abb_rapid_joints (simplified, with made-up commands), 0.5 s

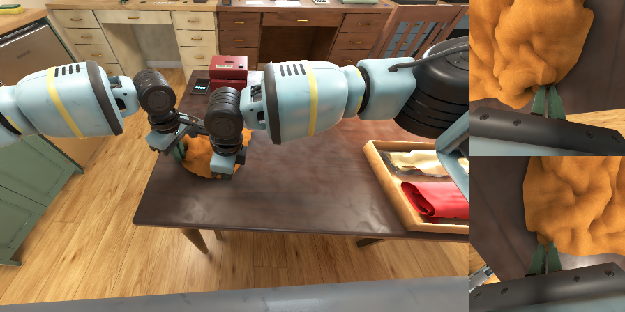R joints 132 12 -106 97 95 -75 7, 479 2 13, 1 1 -100, 97 -24 0, 6. L joints 126 31 -100 93 91 -81 -55, 551 142 14, 0 0 -100, -89 46 0, 7. Torso joints 289. Base. Head -3 52. Camera 223 -4 422, 61 -3 -79, -5 -100 0
T_ROB_R: MoveAbsJ [131.6,11.9,-105.7,96.7,95.3,-74.5,6.8], v10, fine, tool0;
T_ROB_R: g_MoveTo 5.9;
T_ROB_L: MoveAbsJ [126.4,30.7,-99.8,93.2,91.3,-81.3,-54.9], v10, fine, tool0;
T_ROB_L: g_MoveTo 6.5;
Set_torso [288.6];
Set_base [0.0,0.0,0.0];
Set_head [-3.0,52.0];

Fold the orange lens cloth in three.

T_ROB_R: MoveAbsJ [132.1,12.3,-104.9,96.8,96.3,-75.4,6.5], v20, fine, tool0;
T_ROB_R: g_MoveTo 1.0;
T_ROB_L: MoveAbsJ [127.7,30.7,-100.3,93.3,92.4,-81.5,-55.0], v20, fine, tool0;
T_ROB_L: g_MoveTo 2.3;
